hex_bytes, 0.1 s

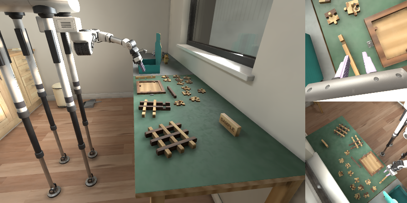R -73 346 1301, 44 90 -2, -4 0 -100, 35. Base. Camera 1254, 0 45 89, 100 -1 0

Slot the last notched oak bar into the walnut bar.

7EF7E281381A7FF7CDAE8800800800
